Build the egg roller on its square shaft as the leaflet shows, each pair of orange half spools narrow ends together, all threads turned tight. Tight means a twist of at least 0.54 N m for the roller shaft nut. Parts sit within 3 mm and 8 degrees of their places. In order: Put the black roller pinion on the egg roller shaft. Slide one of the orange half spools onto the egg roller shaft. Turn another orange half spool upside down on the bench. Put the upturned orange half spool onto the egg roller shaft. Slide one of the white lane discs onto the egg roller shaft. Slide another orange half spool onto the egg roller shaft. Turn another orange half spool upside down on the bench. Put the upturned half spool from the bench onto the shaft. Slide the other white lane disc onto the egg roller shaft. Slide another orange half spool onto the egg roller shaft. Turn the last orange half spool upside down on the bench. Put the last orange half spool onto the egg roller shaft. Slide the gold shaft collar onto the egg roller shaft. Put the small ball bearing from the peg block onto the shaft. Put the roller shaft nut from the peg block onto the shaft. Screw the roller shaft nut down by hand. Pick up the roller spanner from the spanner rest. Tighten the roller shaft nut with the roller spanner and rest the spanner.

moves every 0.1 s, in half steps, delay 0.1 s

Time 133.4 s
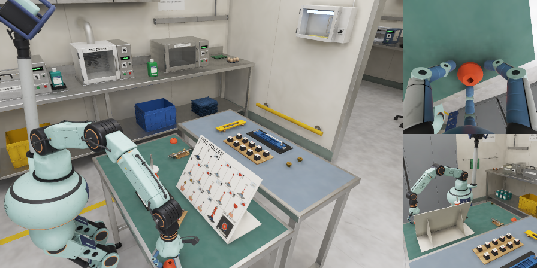C529 R473724408500600500455500411061t500462647i534519647m466519646e416615454

Rt500505500i496498500m504498501
hold
Rt500505500i496498500
Rt500505500i496498500m504498500
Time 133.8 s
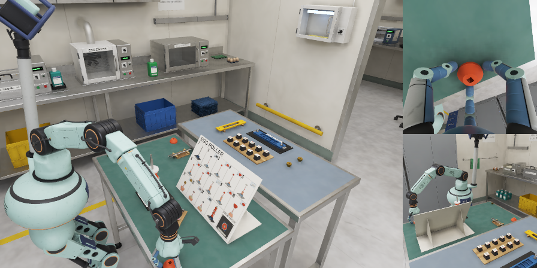C529 R473724408500600500455500411055t500466647i530517646m467519646e416615454

Rt500505500i496498500m504498500
Rt500505500i496498500
Rt500505500i496498500m504498500
Rt500506500i500499500
Rt500502499i498498499m502499500
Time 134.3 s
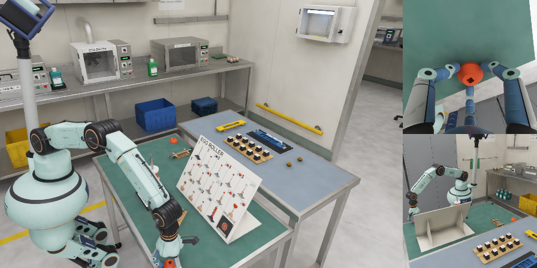C529 R473724408500600500455500411048t500471647i527516647m468519646e416615454

Rt500505498i493496498m506496499
Rt500507497i490494496m509494497
Ri491495497m509495498
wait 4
R500498500
R502486501
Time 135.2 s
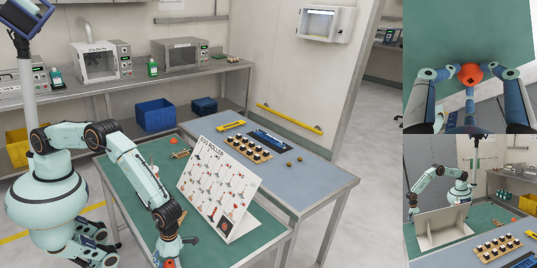C529 R473724408500600500455500411046t500472646i525515646m469518646e416614454

R500458504
R496434514500502500500
R485420542500506500500
R478418571499508502500
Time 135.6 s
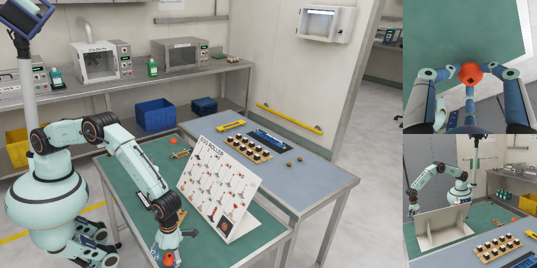C529 R472712412501600500453500411046t500472646i525515646m469518646e413604458

R472420593499508502500
R468428602499508502500
R467430606499508502500
R467432606500508500500
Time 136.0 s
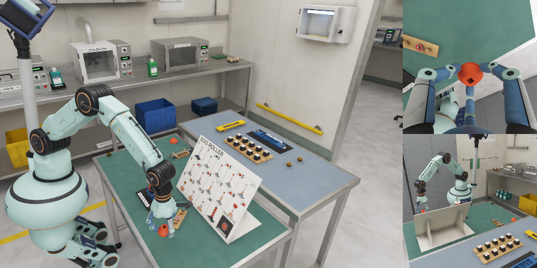C529 R466696432501600498448499414046t500472646i525515646m469518646e405583473

R468432607502508501500
R469432605
R468432607502504501500
R467434606
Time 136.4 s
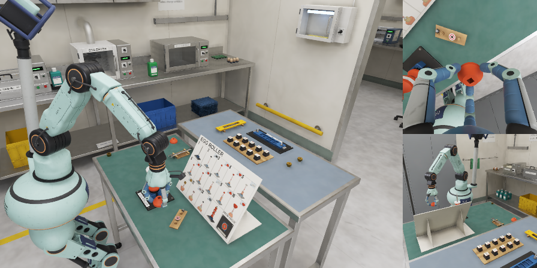C529 R459681455501600498445499417046t500472646i525515646m469518646e393569488

R467434604
R468434602
R469432605504500502500
R466434608
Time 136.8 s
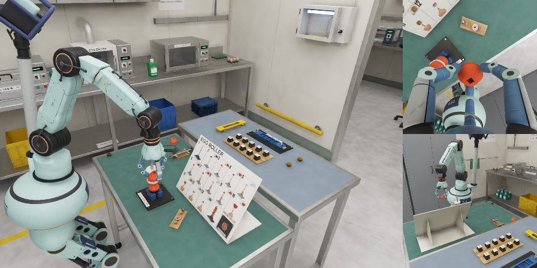C529 R452667477501600498444499417046t500472646i525515646m469518646e379560500

R466452608504498502500
R468472607504498502500
R476492581
R485504552
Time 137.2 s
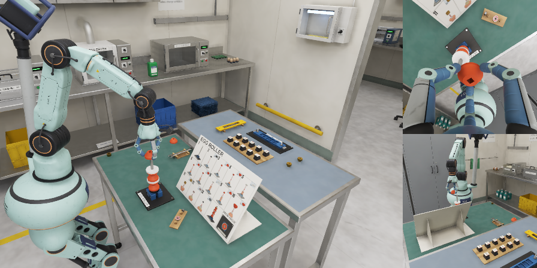C529 R445660498501600499445500416046t500472646i525515646m469518646e368556506

R495506526
hold
Rt500506498m509496497
hold
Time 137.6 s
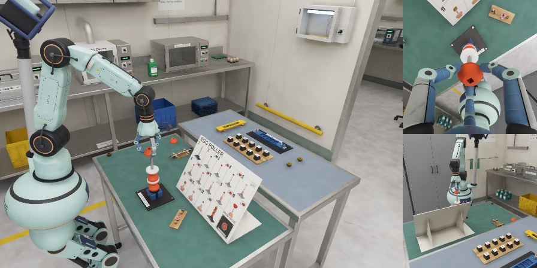C529 R444661501500600500445500416046t500472646i526515646m469518646e368556506

R500500500502498501500
R502504501502496501500
R504508502502496501500
R504510502500496500500
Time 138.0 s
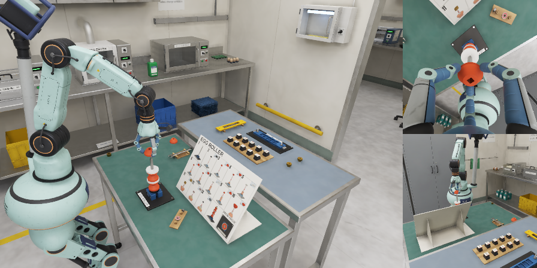C529 R445662502500600501447501415046t500472646i526515646m470518646e369556506

R502510501
R500510500
R500510500
R500510500
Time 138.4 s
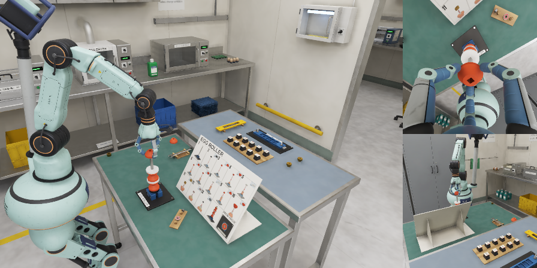C529 R445664502500600501448500415046t500472646i526515646m470518646e370557506

R500512500
R500512500
R499510502
R499510502
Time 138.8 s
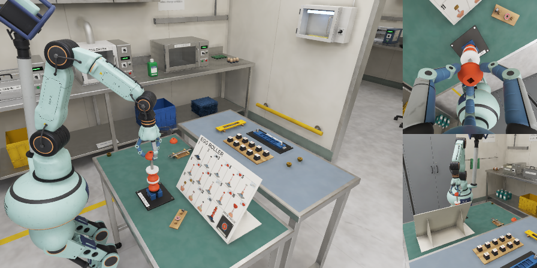C529 R445666502500600501448500415046t500472646i526515646m470518646e371557506

R500510500
R501510498
R500510500
hold
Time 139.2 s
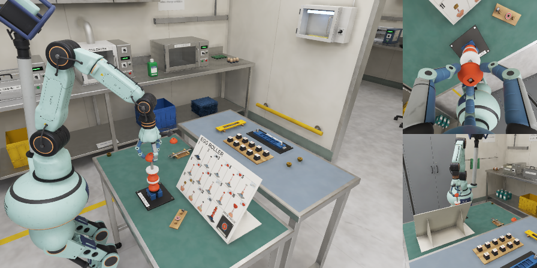C529 R445668502500600501448500415046t500472646i526515646m470518646e372557506

R500502500i491497497m508496498
hold
hold
R500514500
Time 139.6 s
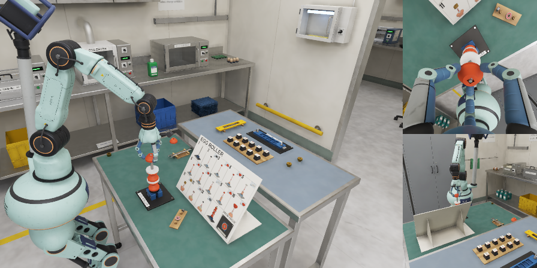C529 R445669502500600501448500415046t500472646i525516646m469518646e372558506

R500530500
R500544500
R500552500
R500548500
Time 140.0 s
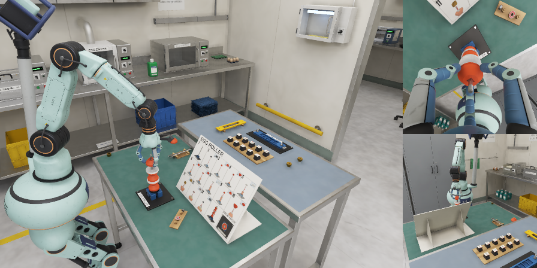C529 R445677502500600500448500415046t500472646i525516646m469518646e377560506

R500536500
R499520502
R500506500
hold
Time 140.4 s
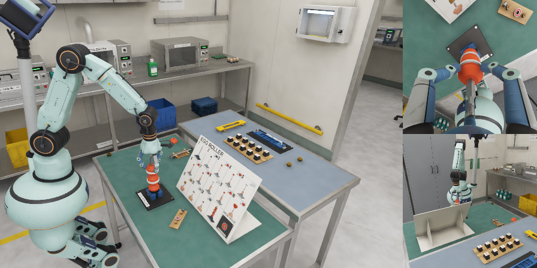C529 R445682502500600500448500415046t500472646i525516646m469518646e380561506

hold
Rt500504499i494497498m507497498
Rt500501500i498499500m502499500
Rt500499500i501501500m499501500
Rt500497500i503502500m497502500
